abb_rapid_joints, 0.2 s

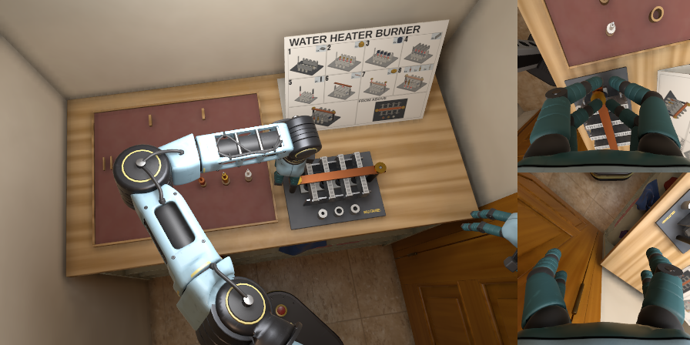R joints 77 18 -71 72 -107 100 141, 547 -77 241, 0 0 -100, 0 100 0, 112, tips 19 -66 131, 19 66 131, -19 66 131, -19 -66 131. L joints 55 82 -69 115 78 -83 -110, 384 380 157, -5 7 -100, 80 60 0, 8, tips 19 14 129, 19 -10 128, -19 -9 127, -19 11 128. Torso joints 821. Base. Camera 121 231 1077, 22 20 -95, 67 -74 0
T_ROB_R: MoveAbsJ [76.9,17.5,-71.0,71.6,-106.7,99.9,140.6], vmax, fine, tool0;
T_ROB_R: g_MoveTo 111.7;
T_ROB_R: Set_thumb [18.6,-65.9,131.2];
T_ROB_R: Set_index [18.6,65.7,131.2];
T_ROB_R: Set_middle [-18.6,65.7,131.2];
T_ROB_R: Set_ring [-18.6,-65.7,131.2];
T_ROB_L: MoveAbsJ [54.5,81.9,-69.2,114.9,77.6,-83.3,-109.5], vmax, fine, tool0;
T_ROB_L: g_MoveTo 7.7;
T_ROB_L: Set_thumb [18.9,14.2,128.6];
T_ROB_L: Set_index [18.6,-9.7,127.6];
T_ROB_L: Set_middle [-18.6,-9.4,127.4];
T_ROB_L: Set_ring [-18.6,10.6,127.7];
Set_torso [820.8];
Set_base [0.0,0.0,0.0];

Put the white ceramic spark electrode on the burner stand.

T_ROB_R: MoveAbsJ [76.9,17.5,-71.0,71.7,-106.7,99.9,140.6], vmax, fine, tool0;
T_ROB_L: MoveAbsJ [51.9,84.0,-72.5,117.6,67.0,-86.1,-125.9], vmax, fine, tool0;
T_ROB_L: g_MoveTo 25.4;
T_ROB_L: Set_thumb [18.9,20.6,131.2];
T_ROB_L: Set_index [18.6,-20.6,131.7];
T_ROB_L: Set_middle [-18.6,-21.1,131.3];
T_ROB_L: Set_ring [-18.6,21.5,131.3];
Set_base [-0.2,0.0,0.0];
